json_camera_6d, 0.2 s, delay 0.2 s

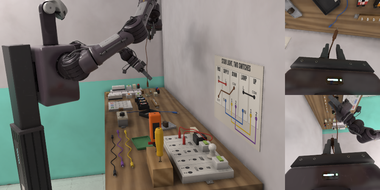R 46 -346 1691, -7 48 87, -99 9 -12, 10. L 48 -107 1811, 70 71 4, 4 -10 99, 24. Base. Camera 546, -5 -97 -23
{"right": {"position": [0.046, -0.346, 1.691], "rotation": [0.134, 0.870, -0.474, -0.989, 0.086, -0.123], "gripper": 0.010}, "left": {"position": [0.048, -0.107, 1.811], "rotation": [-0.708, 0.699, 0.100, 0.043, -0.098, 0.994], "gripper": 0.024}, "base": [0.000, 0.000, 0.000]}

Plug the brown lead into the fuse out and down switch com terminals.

{"right": {"position": [0.046, -0.346, 1.691], "rotation": [0.134, 0.870, -0.474, -0.989, 0.086, -0.123], "gripper": 0.000}, "left": {"position": [0.045, -0.101, 1.809], "rotation": [-0.708, 0.699, 0.100, 0.043, -0.098, 0.994], "gripper": 0.024}, "base": [0.000, 0.000, 0.000]}
